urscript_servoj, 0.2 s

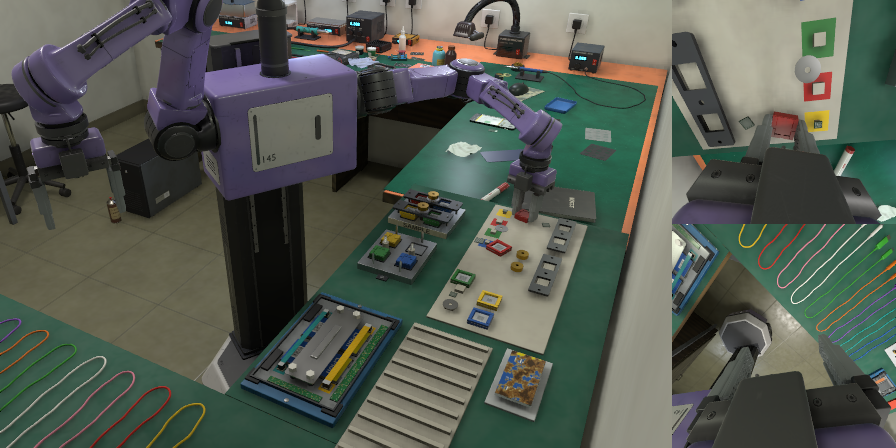R joints 165 -15 -51 105 49 -93 -26, 365 -459 1090, 0 0 -100, 0 -100 0, 94. L joints 113 101 64 113 -61 -106 -26, 382 484 823, 0 0 -100, -96 -28 0, 33. Torso joints 654. Base. Camera 1260 -489 1563, -75 40 -53, 47 88 -1
servoj([2.8818, -0.2556, -0.8935, 1.8262, 0.8566, -1.6272, -0.4597]) # right
rq_move(0) # right
servoj([1.9686, 1.7553, 1.1087, 1.9801, -1.0731, -1.8581, -0.4498]) # left
rq_move(165) # left
set_torso([0.654])
set_base([0.000, 0.000, 0.0000])

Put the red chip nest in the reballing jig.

servoj([2.8811, -0.2540, -0.8941, 1.8256, 0.8562, -1.6267, -0.4607]) # right
servoj([1.9804, 1.7311, 1.1650, 2.0559, -0.9914, -1.9498, -0.2753]) # left
rq_move(175) # left
set_base([0.000, 0.000, 0.0001])
